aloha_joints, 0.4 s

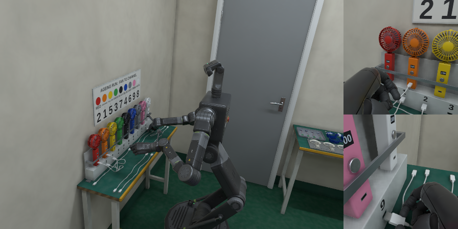R joints 33 24 -43 72 -13 -79 137, 591 -327 19, 60 -3 -80, 1 -100 4, 4, tips 16 33 106, 18 60 108, 7 45 63, -10 43 56, -22 42 51. L joints -3 48 -28 130 -24 -59 114, 440 247 162, 67 -33 -66, -67 -66 -34, 12, tips 17 -28 106, 17 -66 108, 6 -44 74, -10 -40 66, -21 -39 60. Torso joints 351. Base. Camera -194 1559 1023, 27 -88 -38, -95 -32 7
[-0.054, 0.844, -0.484, 2.265, -0.414, -1.031, 1.997, 0.13, 0.017, -0.028, 0.106, 0.017, -0.066, 0.108, 0.006, -0.044, 0.074, -0.010, -0.040, 0.066, -0.021, -0.039, 0.060, 0.583, 0.426, -0.750, 1.253, -0.229, -1.377, 2.390, 0.05, 0.016, 0.033, 0.106, 0.018, 0.060, 0.108, 0.007, 0.045, 0.063, -0.010, 0.043, 0.056, -0.022, 0.042, 0.051, 0.351, 0.000, 0.000, 0.000]

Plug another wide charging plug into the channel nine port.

[-0.054, 0.844, -0.484, 2.265, -0.414, -1.031, 1.997, 0.13, 0.017, -0.027, 0.106, 0.017, -0.066, 0.108, 0.006, -0.044, 0.074, -0.010, -0.040, 0.066, -0.021, -0.039, 0.060, 0.591, 0.424, -0.747, 1.245, -0.227, -1.376, 2.384, 0.00, 0.017, 0.036, 0.104, 0.019, 0.055, 0.105, 0.007, 0.045, 0.064, -0.010, 0.042, 0.057, -0.021, 0.041, 0.051, 0.351, 0.000, 0.000, 0.000]
